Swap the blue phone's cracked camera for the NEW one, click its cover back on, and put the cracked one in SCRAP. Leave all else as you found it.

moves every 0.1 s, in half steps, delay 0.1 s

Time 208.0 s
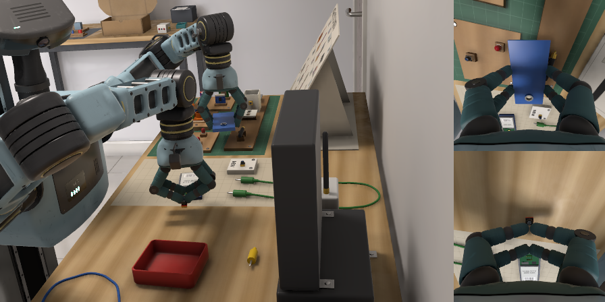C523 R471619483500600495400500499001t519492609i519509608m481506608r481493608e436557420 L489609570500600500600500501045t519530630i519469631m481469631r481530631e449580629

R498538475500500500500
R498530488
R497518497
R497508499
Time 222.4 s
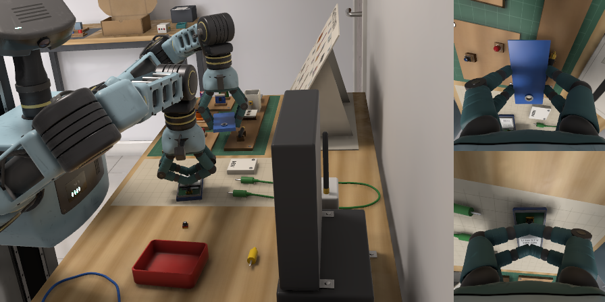C523 R471618506500599510400500499000t519495608i519505608m481505608r481495608e443559430 L489609570500600500600500501045t519530630i519469631m481469631r481530631e449580629

R499486496 Li501554464m501554463r501447466
R499496498 Li501554464m501554463r501447466
Li501554464m501554463r501447466
Li501554464m501554463r501447466
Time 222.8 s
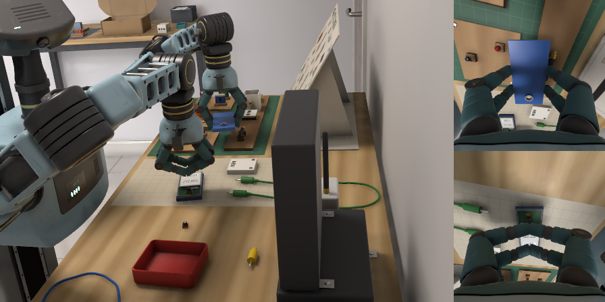C523 R471614505500599510400500499000t519495607i519505608m481505608r481495608e442558428 L489609570500600500600500501045t519530630i519469631m481469631r481530631e449580629

Rt500507494i500488490m500488490r500512490 Li501554464m501554463r501447466
Rt500504497i500492494m500493494r500507494 Li501554464m501554463r501447466
Rt500501498i500497497m500498497r500502497 Li501554464m501554463r501447466
Rt500498500i500501500m500501500r500498500 Li501554464m501554463r501447466
Ri500502500m500501500 Li501554464m501554463r501447466
Rt500499500 Li501554464m501554463r501447466
Li501554464m501554463r501447466
Rt500504496i500493494m500494494r500507494 Li501554464m501554463r501447466
Rt500502500i500495498m500495498r500505498 Li501554464m501554463r501447466
Rt500490514i500508513m500508513r500492513 Li501554464m501554463r501447466
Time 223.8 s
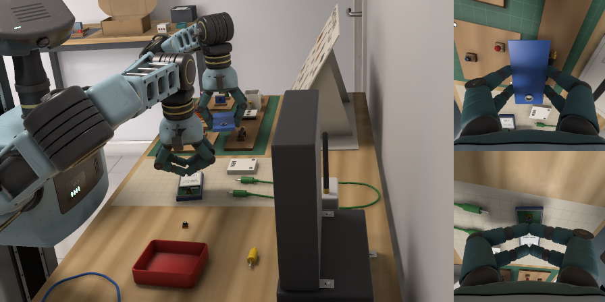C523 R471614505500599510400500499000t519494607i519506607m481506607r481494607e442558428 L489609570500600500600500501045t519530630i519469631m481469631r481530631e449580629

Rt500467525i500535526m500535526r500465526 Li501554464m501554463r501447466
Rt500449521i500554522m500555522r500446522 Li501554464m501554463r501447466
Rt500454509i500552511m500552511r500448511 Li501554464m501554463r501447466
Ri500531501m500531501r500469501 Li501554464m501554463r501447466
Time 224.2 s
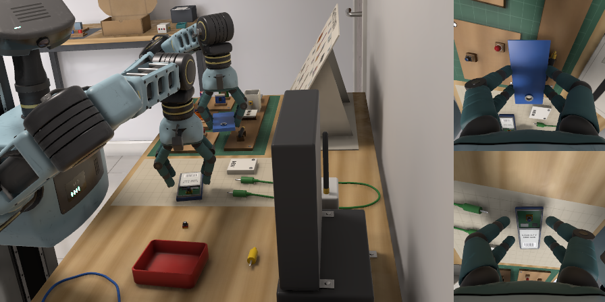C523 R471614505500599510400500499090t519446633i519551634m481552634r481448634e442558428 L489609570500600500600500501045t519530630i519469631m481469631r481530631e449580629

Rt500488498i500516497m500515497r500484497 Li501554464m501554463r501447466
Rt500495499r500494498 Li501554464m501554463r501447466
Li501554464m501554463r501447466
R498488486t500511500i500489500m500489500r500511500 Li501554464m501554463r501447466
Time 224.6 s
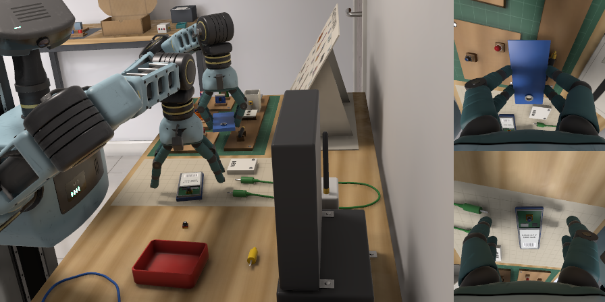C523 R471614505500599510400500499112t519434631i519566631m481566631r481434632e442558428 L489609570500600500600500501045t519530630i519469631m481469631r481530631e449580629

R499468463496500499500t500512500r500512500 Li501554464m501554463r501447466
R497456438492500501500t500510499i500489499m500489499r500510499 Li501554464m501554463r501447466
R498458421489500499500t500510499i500490499m500491499r500509499 Li501554464m501554463r501447466
R499470410487500500500t500511500i500489500m500490500r500510500e463494457 L498498480i501554464m501554463r501447466
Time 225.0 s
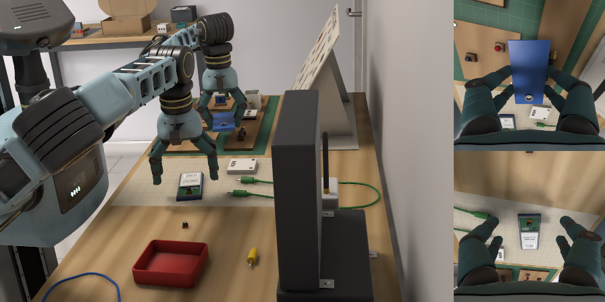C523 R471608498500600508400500499092t519446631i519554631m481554631r481445631e439557425 L489609570500600500600500501045t519530630i519469631m481469631r481530631e449580629

R498484402485498500500t500512500i500488500m500488500r500511500 L498500448i501554464m501554463r501447466e522466476
R498498400485500500500t500512500i500488500m500488500r500511500 L497502419i501554464m501554462r501447466
R497510404485500500500t500512500i500488500m500489500r500511500 L497502404500500500500i501554464m501554462r501447466
R498522415487500500500t500512500i500488500m500489500r500511500 L498504400498502501500i501554464m501553463r501447466
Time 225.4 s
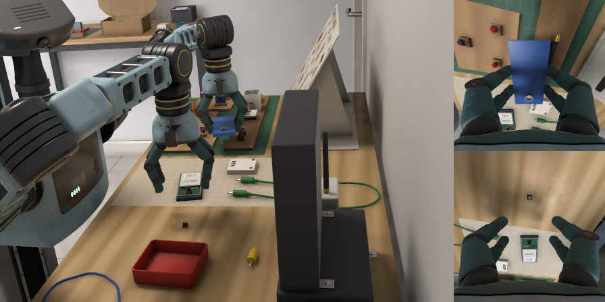C523 R471606481500600500400500499063t519461631i519541631m481541631r481457631e432557416 L489610560500600500600500501045t519530630i519469631m481469631r481530631e452576626

R497530425487500500500t500512500i500488500m500488500r500511500 L498504402i501554464m501553463r501447466
R499528444t500512500i500488500m500488500r500512500 L498502402i501554464m501553463r501447466
R498518467t500512500i500488500m500488500r500512500 L496502403498500501500i501554464m501553463r501447466e542458428
Rt500505500i500488500m500487500r500513500 L496502401i501554464m501553463r501447466e539460425
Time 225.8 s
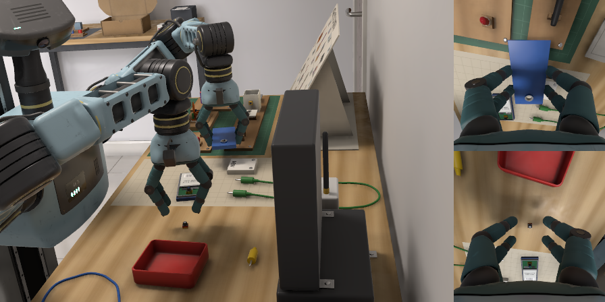C523 R471611468500600494400500499035t519476631i519527631m481528632r481470632e428561409 L489610543500600500600500501045t519530630i519469631m481469631r481530631e461568615

Rt500505500i500494500m500494500r500506500 L496504401498502501500i501554464m501553463r501447466e536466421
Ri500495500m500494500r500506500 L498504400i501554464m501553463r501447466e535474418
Rt500504499i500496499m500495499r500505499 L498504402496502501500i501554464m501553463r501447466e532480416
Rt500508497i500488496m500487496r500513496 L497504406i501554464m501553463r501447466
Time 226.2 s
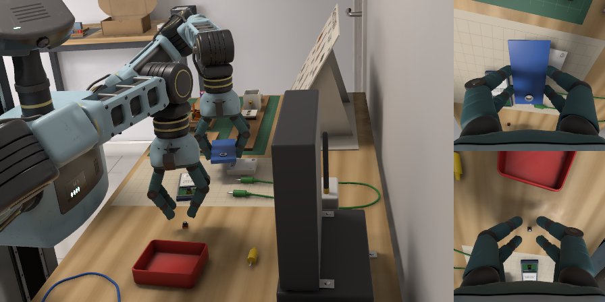C523 R471611467500600494400500499018t519483631i519517631m481518631r481481631e428561408 L489611523499600500600501500045t519530630i519469631m481469631r481530631e469560597

Rt500499500i500499500m500499500r500502500 L499506416i501554464m501553463r501447466
Rt500498501i500502501 L498510434i501554464m501553463r501447466
L497518457i501554464m501553463r501447466
Ri500503501 L497518478i501554464m501553463r501447466
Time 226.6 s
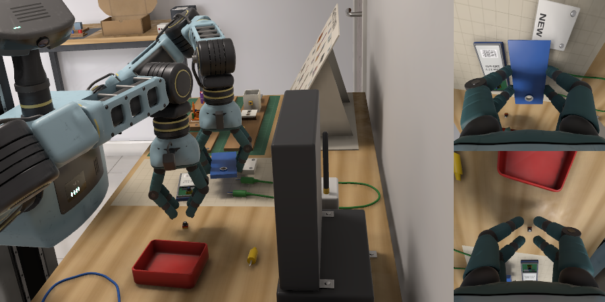C523 R471611467500600494400500499015t519484631i519515631m481515631r481484631e428561408 L489612511498600500600502500045t519530630i519469631m481469631r481530631e472559587

Rr500499500 Li501554464m501553463r501447466
Rm500501500 Li501554464m501553463r501447466
Li501554464m501553463r501447466
Li501554464m501553463r501447466
Li501554464m501553463r501447466
Li501554464m501553463r501447466
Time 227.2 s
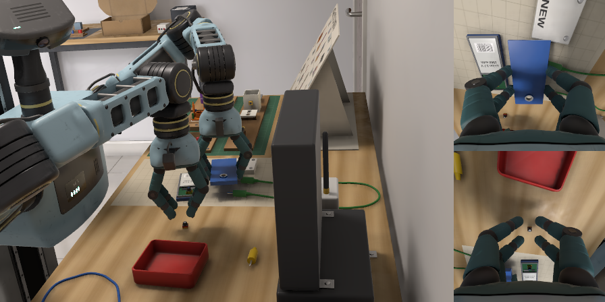C523 R471611467500600494400500499017t519483631i519517631m481517631r481483631e428561408 L489615509499600499600501499045t519530630i519469631m481469631r481530631e473559585

Li501554464m501553463r501447466
Li501554464m501553463r501447466
Li501554464m501553463r501447466
Li501554464m501553463r501447466
Li501554464m501553463r501447466
Li501554464m501553463r501447466
Li501554464m501553463r501447466
R499498503 Li501554464m501553463r501447466
Li501554464m501553463r501447466
Li501554464m501553463r501447466
Li501554464m501553463r501447466
Li501554464m501553463r501447466
Li501554464m501553463r501447466
R498500501 L494500502i501554464m501553463r501447466
R499508503 L475500506499500503500i501554464m501553463r501447466
R499516503 L451500509495500506500i501554464m501553463r501447466
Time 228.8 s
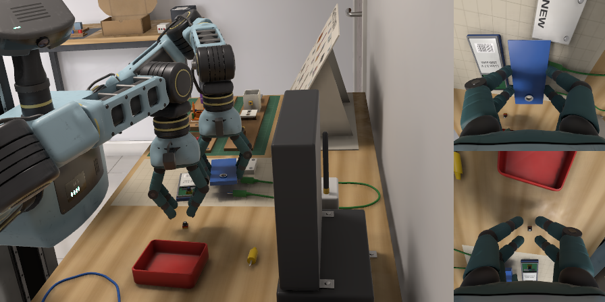C523 R471612468500600494400500499017t519483631i519517631m481517631r481483631e428561408 L488615510498600499600502499045t519530630i519469631m481469631r481530631e473559585

R496522501498500501500 L435502512494500508500i501554464m501553463r501447466
R496524501 L431502514494500508500i501554464m501553463r501447466
R496524501 L437506512496500508500i501554464m501553463r501447466
R498522501500502500500 L449510510i501554464m501553463r502447466
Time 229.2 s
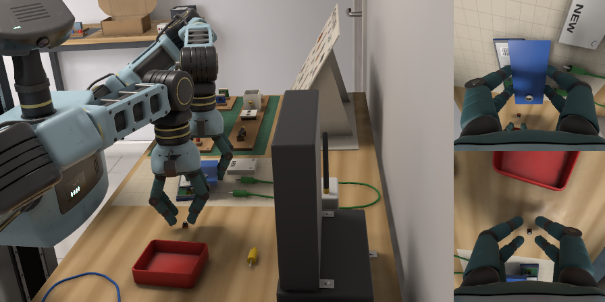C523 R471616468500600493400500499017t519483631i519517631m481517631r481483631e429562408 L477615512494600495600506499045t519530630i519469631m481469631r481530631e472559590

R498518501 L464514505i501554464m501553463r502447466
R498516501 L478516503499500503500i501554464m501553463r502447466
R498514501 L490514501i501554464m501553463r502447466e498500501
R498512501 L494514502i501554464m501553463r502447466
